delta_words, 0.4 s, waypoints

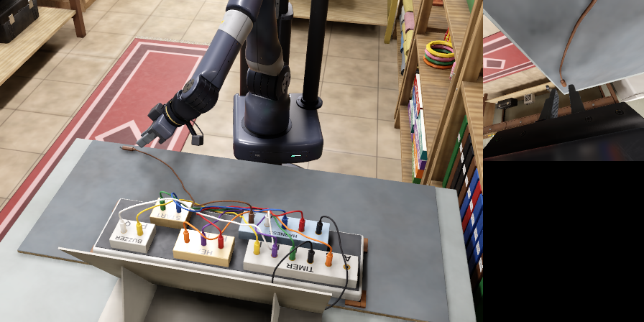R -246 840 1094, -69 71 16, -22 1 -97, 22. Base. Camera 1022, 0 64 77, 100 -1 0

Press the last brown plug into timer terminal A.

R left 39 down 31 away 11
